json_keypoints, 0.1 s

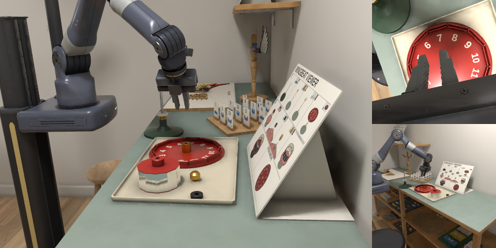R 487 -210 157, 5 50 -87, 99 -10 0, 19. Base. Camera 627 -1249 398, -12 95 -28, 99 11 -5
{"arm": {"points": [481.2, -269.1, 260.6, 467.4, -207.6, 156.6, 506.4, -211.6, 156.5]}, "base": [0.0, 0.0, 0.000]}

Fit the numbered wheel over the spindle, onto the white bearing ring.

{"arm": {"points": [487.1, -278.2, 216.9, 461.7, -215.5, 113.1, 523.6, -221.8, 112.8]}, "base": [-0.1, -0.1, 0.000]}
